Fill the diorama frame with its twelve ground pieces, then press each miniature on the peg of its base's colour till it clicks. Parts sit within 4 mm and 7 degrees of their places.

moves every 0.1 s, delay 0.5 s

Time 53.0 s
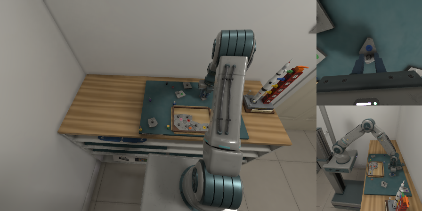C555 R577680391500600500600500490024e553558336

hold
hold
R500498500
R500491500
R500484499500501500500
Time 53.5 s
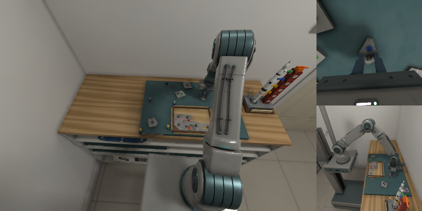C555 R577680391500600500600500490016e553558336

R498482495500506500500
R496484490500514500500
R491491480499530500500
R486496471499544500500
R483499465500552500500
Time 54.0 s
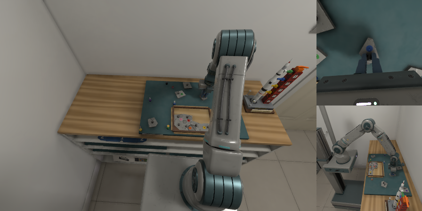C555 R577679391500600500600500490012e553557335

R483500462500554500500
R483500462499555500500
R483500463499555500500
R483500463499555500500
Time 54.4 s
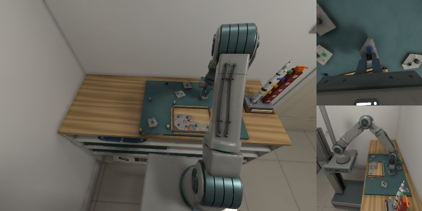C555 R575673387500600500595500468012e549551331

R484499463500555500500
R484500464500553500500e473493487
R485501468499548500500e475495489
R490505478499533500500
